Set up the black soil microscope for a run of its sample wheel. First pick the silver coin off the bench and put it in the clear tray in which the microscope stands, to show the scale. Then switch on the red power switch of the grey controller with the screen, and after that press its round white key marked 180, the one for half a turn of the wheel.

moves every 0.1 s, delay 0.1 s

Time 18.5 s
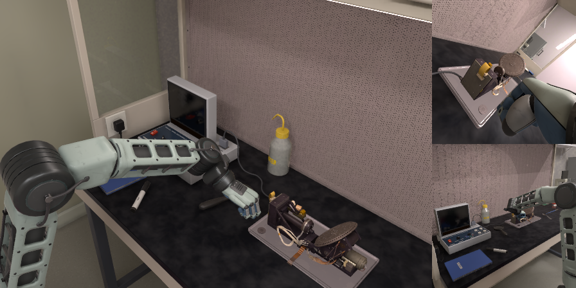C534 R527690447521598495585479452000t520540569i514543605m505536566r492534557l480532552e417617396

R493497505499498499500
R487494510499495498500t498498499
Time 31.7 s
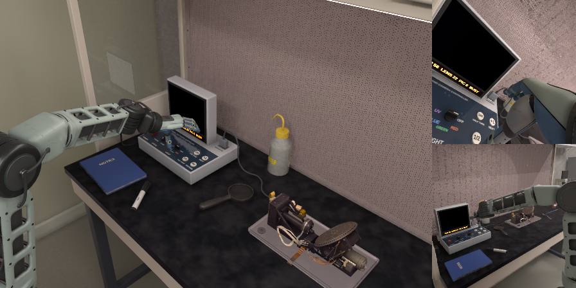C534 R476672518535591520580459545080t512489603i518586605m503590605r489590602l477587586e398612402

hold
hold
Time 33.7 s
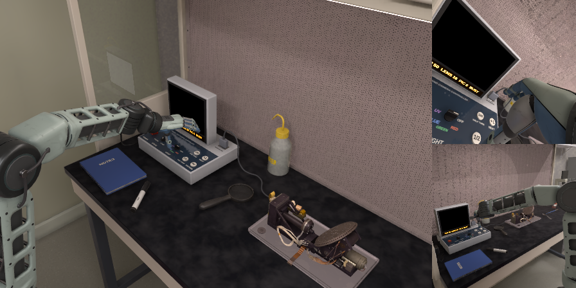C534 R476672518535591520580459545080t512489603i518586605m503590605r489590602l477587586e398612402

hold
hold
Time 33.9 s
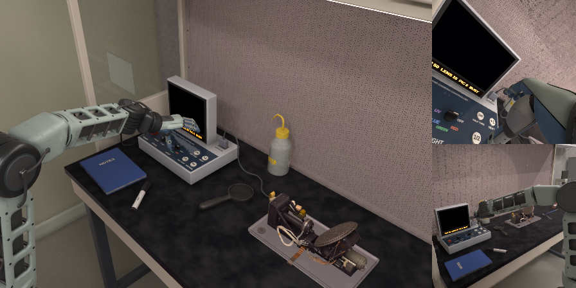C534 R476672518535591520580459545080t512489603i518586605m503590605r489590602l477587586e398612402

hold
hold
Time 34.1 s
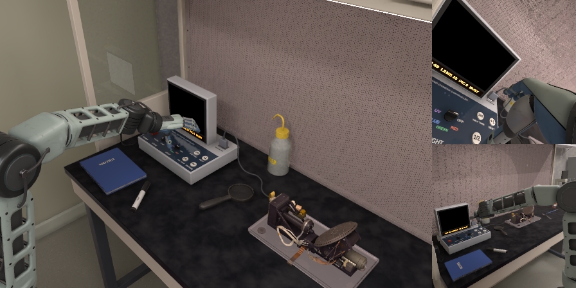C534 R476672518535591520580459545080t512489603i518586605m503590605r489590602l477587586e398612402

hold
hold
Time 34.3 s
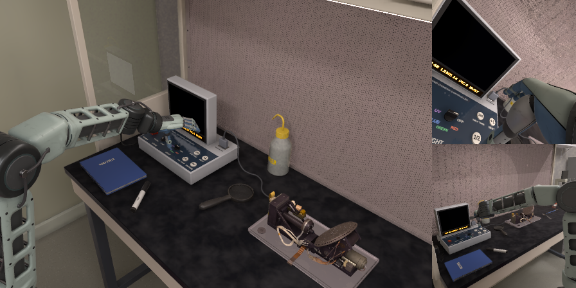C534 R476672518535591520580459545080t512489603i518586605m503590605r489590602l477587586e398612402

hold
hold
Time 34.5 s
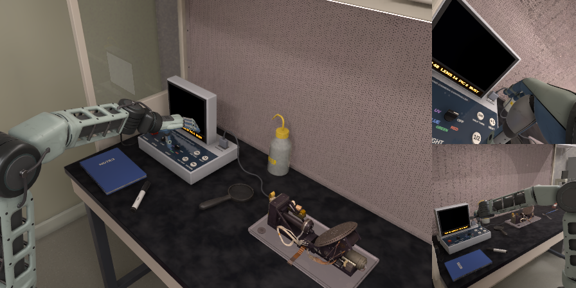C534 R476672518535591520580459545080t512489603i518586605m503590605r489590602l477587586e398612402

hold
hold
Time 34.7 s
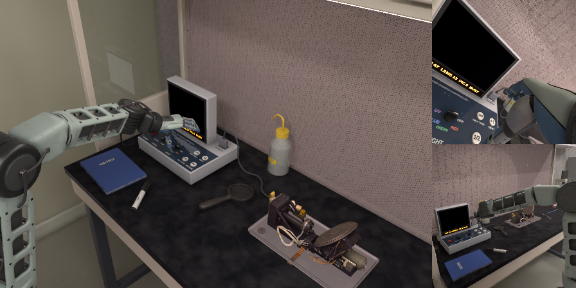C534 R476672518535591520580459545080t512489603i518586605m503590605r489590602l477587586e398612402

hold
hold
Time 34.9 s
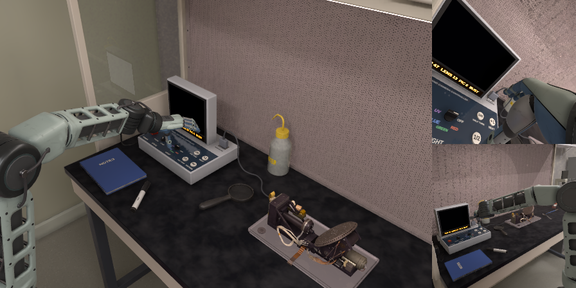C534 R476672518535591520580459545080t512489603i518586605m503590605r489590602l477587586e398612402

hold
hold
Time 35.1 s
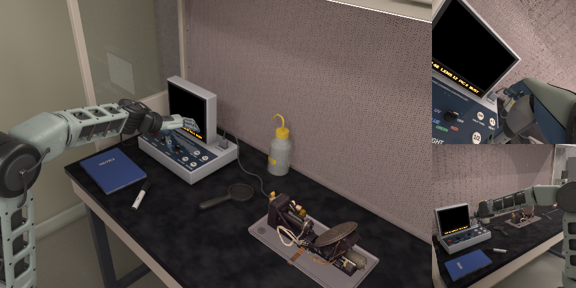C534 R476672518535591520580459545080t512489603i518586605m503590605r489590602l477587586e398612402

hold
hold
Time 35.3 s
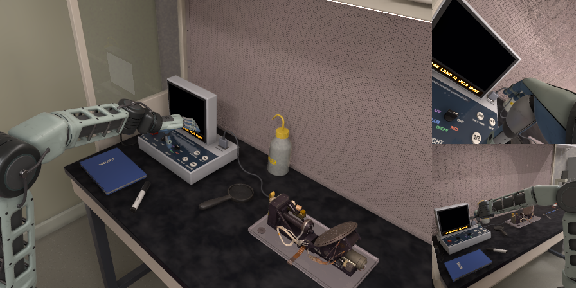C534 R476672518535591520580459545080t512489603i518586605m503590605r489590602l477587586e398612402

hold
hold
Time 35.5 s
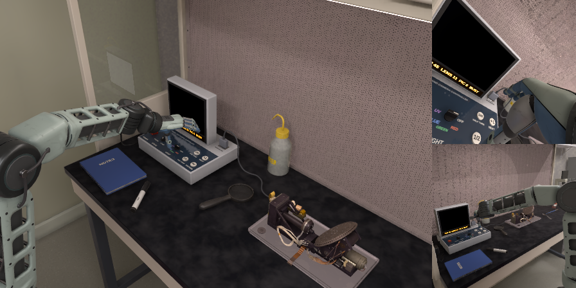C534 R476672518535591520580459545080t512489603i518586605m503590605r489590602l477587586e398612402

hold
hold
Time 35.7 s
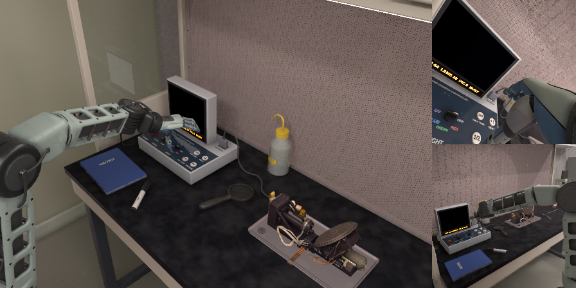C534 R476672518535591520580459545080t512489603i518586605m503590605r489590602l477587586e398612402

hold
hold
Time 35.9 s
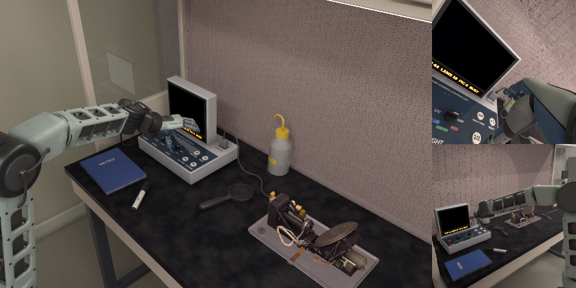C534 R476672518535591520580459545080t512489603i518586605m503590605r489590602l477587586e398612402

hold
hold
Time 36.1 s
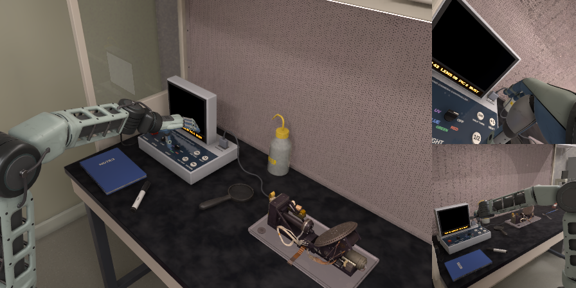C534 R476672518535591520580459545080t512489603i518586605m503590605r489590602l477587586e398612402

hold
hold
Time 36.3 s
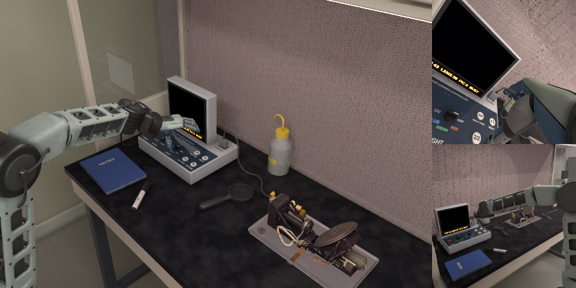C534 R476672518535591520580459545080t512489603i518586605m503590605r489590602l477587586e398612402

hold
hold
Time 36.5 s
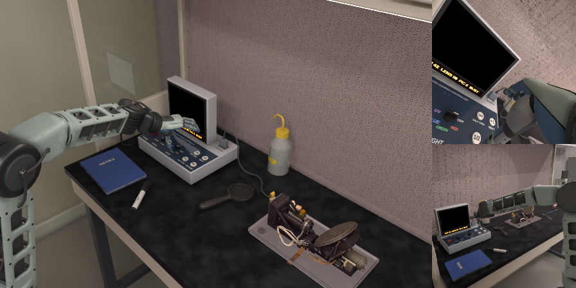C534 R476672518535591520580459545080t512489603i518586605m503590605r489590602l477587586e398612402

hold
hold
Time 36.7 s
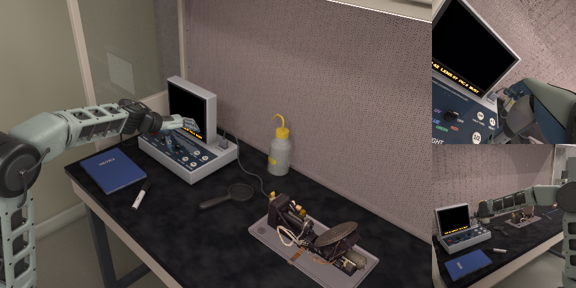C534 R476672518535591520580459545080t512489603i518586605m503590605r489590602l477587586e398612402

hold
hold
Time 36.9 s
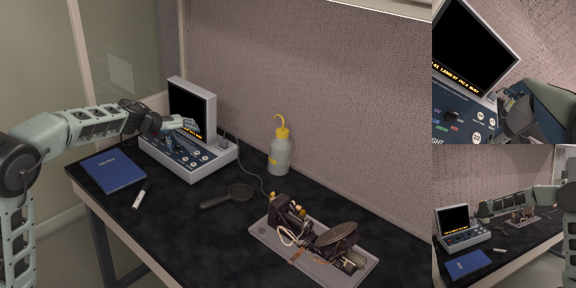C534 R476672518535591520580459545080t512489603i518586605m503590605r489590602l477587586e398612402

hold
hold
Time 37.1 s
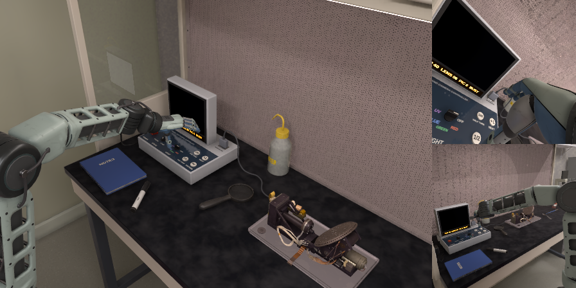C534 R476672518535591520580459545080t512489603i518586605m503590605r489590602l477587586e398612402

hold
hold
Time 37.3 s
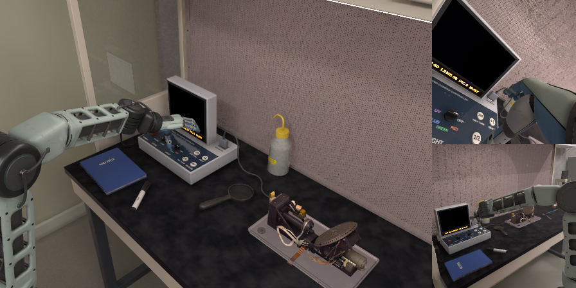C534 R476672518535591520580459545080t512489603i518586605m503590605r489590602l477587586e398612402

hold
hold
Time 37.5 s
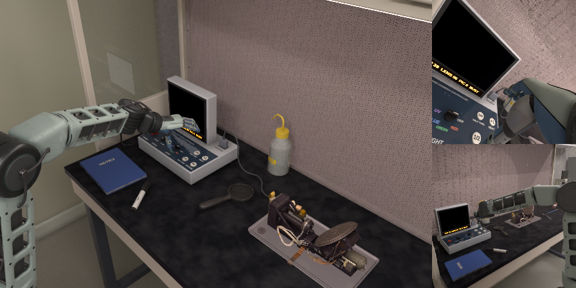C534 R476672518535591520580459545080t512489603i518586605m503590605r489590602l477587586e398612402

hold
hold
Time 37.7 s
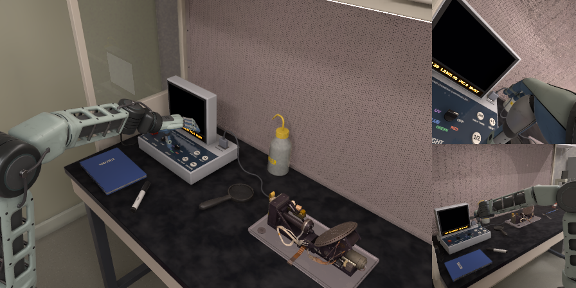C534 R476672518535591520580459545080t512489603i518586605m503590605r489590602l477587586e398612402

hold
hold
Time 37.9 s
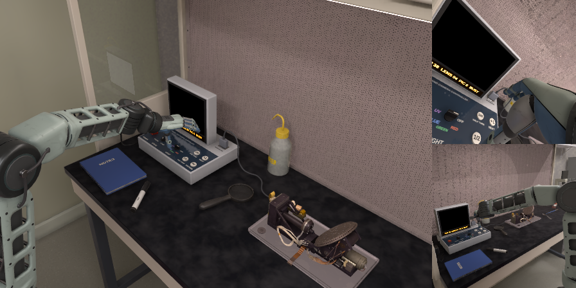C534 R476672518535591520580459545080t512489603i518586605m503590605r489590602l477587586e398612402

hold
hold
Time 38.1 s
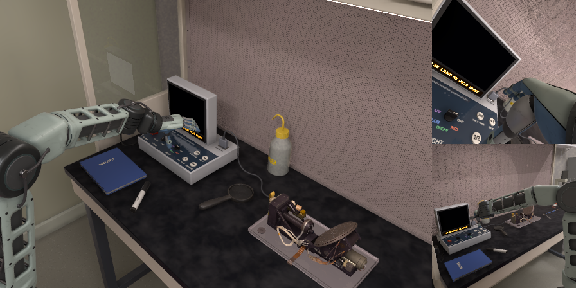C534 R476672518535591520580459545080t512489603i518586605m503590605r489590602l477587586e398612402

hold
hold
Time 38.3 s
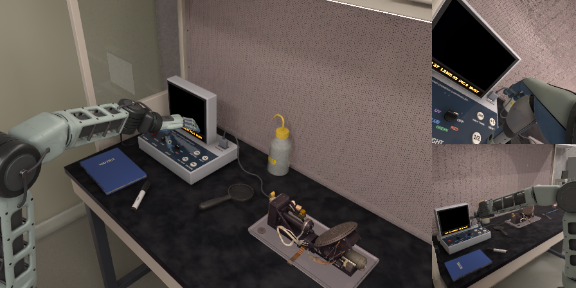C534 R476672518535591520580459545080t512489603i518586605m503590605r489590602l477587586e398612402

hold
hold
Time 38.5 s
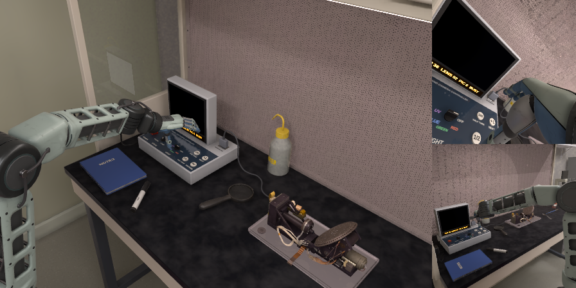C534 R476672518535591520580459545080t512489603i518586605m503590605r489590602l477587586e398612402

hold
hold
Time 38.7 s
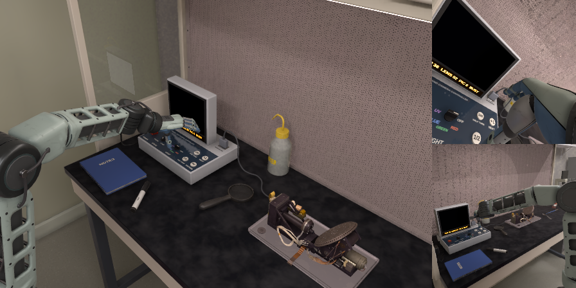C534 R476672518535591520580459545080t512489603i518586605m503590605r489590602l477587586e398612402

hold
hold
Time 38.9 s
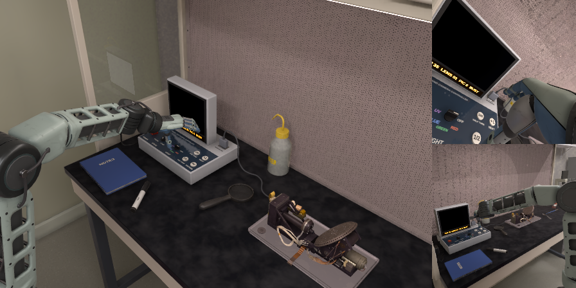C534 R476672518535591520580459545080t512489603i518586605m503590605r489590602l477587586e398612402

hold
hold
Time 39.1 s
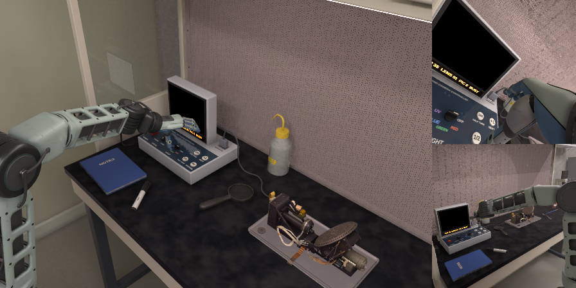C534 R476672518535591520580459545080t512489603i518586605m503590605r489590602l477587586e398612402

hold
hold
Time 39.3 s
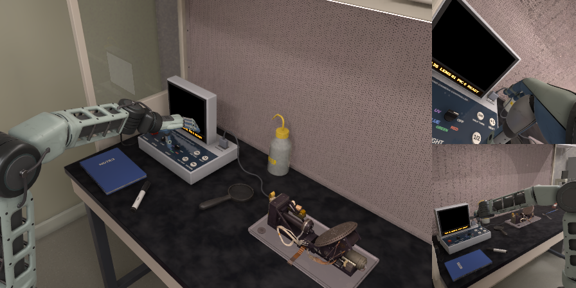C534 R476672518535591520580459545080t512489603i518586605m503590605r489590602l477587586e398612402

hold
hold
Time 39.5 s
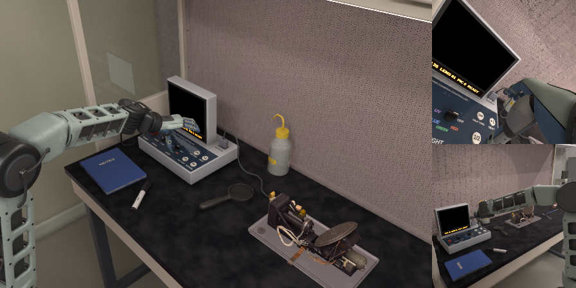C534 R476672518535591520580459545080t512489603i518586605m503590605r489590602l477587586e398612402

hold
hold
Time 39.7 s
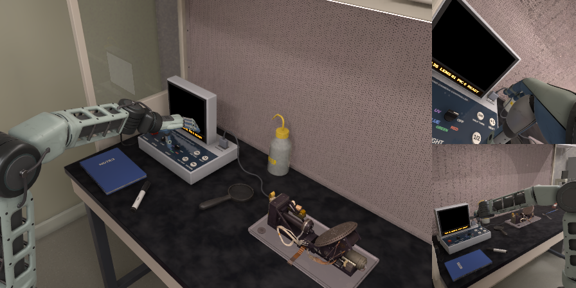C534 R476672518535591520580459545080t512489603i518586605m503590605r489590602l477587586e398612402

hold
hold
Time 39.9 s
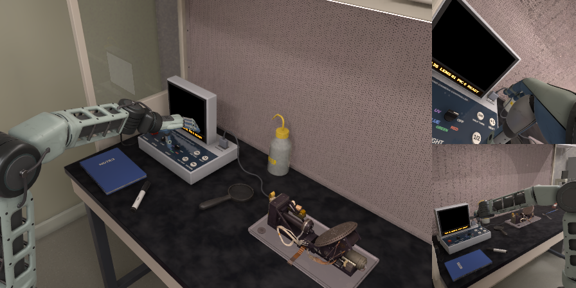C534 R476672518535591520580459545080t512489603i518586605m503590605r489590602l477587586e398612402

done
